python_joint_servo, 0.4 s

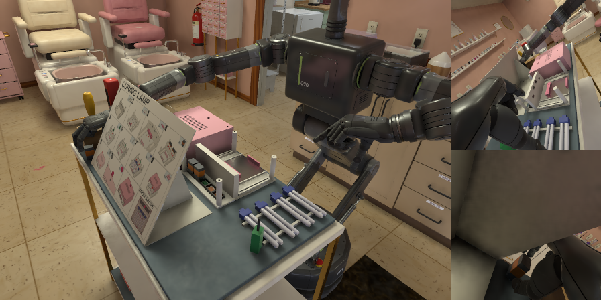R joints 81 29 -80 40 45 -25 37, 801 -330 52, 42 -7 -91, 91 -4 42, 45, tips 15 17 124, 24 76 125, 6 77 125, -10 40 66, -22 39 59. L joints 97 92 -84 113 142 -57 -59, 389 298 203, 17 -39 -91, -36 83 -42, 65, tips 15 9 124, 15 -99 126, 6 -43 74, -10 -40 66, -22 -39 60. Torso joints 240. Base. Camera 979 609 577, -53 -66 -53, -79 62 2
right.servo_j([1.418, 0.505, -1.405, 0.698, 0.791, -0.445, 0.644])
right.gripper.move(0.045)
right.move_thumb(0.015, 0.017, 0.124)
right.move_index(0.024, 0.076, 0.125)
right.move_middle(0.006, 0.077, 0.125)
right.move_ring(-0.010, 0.040, 0.066)
right.move_little(-0.022, 0.039, 0.059)
left.servo_j([1.696, 1.611, -1.474, 1.967, 2.482, -0.986, -1.024])
left.gripper.move(0.065)
left.move_thumb(0.015, 0.009, 0.124)
left.move_index(0.015, -0.099, 0.126)
left.move_middle(0.006, -0.043, 0.074)
left.move_ring(-0.010, -0.040, 0.066)
left.move_little(-0.022, -0.039, 0.060)
torso.move(0.240)
base.move(0.000, 0.000, 0.000)

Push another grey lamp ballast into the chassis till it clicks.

right.servo_j([1.413, 0.503, -1.403, 0.697, 0.776, -0.440, 0.656])
right.gripper.move(0.042)
right.move_thumb(0.015, 0.020, 0.124)
right.move_index(0.024, 0.074, 0.125)
right.move_middle(0.006, 0.074, 0.125)
right.move_little(-0.021, 0.040, 0.058)
left.servo_j([1.696, 1.611, -1.474, 1.967, 2.483, -0.986, -1.026])
left.gripper.move(0.064)
left.move_index(0.015, -0.102, 0.125)
left.move_middle(0.006, -0.044, 0.073)
left.move_little(-0.021, -0.039, 0.060)
